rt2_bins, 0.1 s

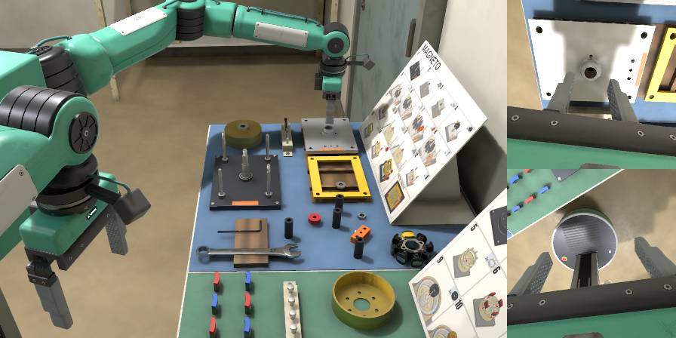R 403 -130 284, 0 0 -100, 0 -100 0, 110. L 528 744 70, 0 0 -100, 18 -98 0, 44. Base. Camera 730 -471 731, -27 78 -57, 95 31 -2

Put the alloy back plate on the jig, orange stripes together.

0 128 128 128 128 128 128 0 128 128 120 129 130 126 152 128 128 128
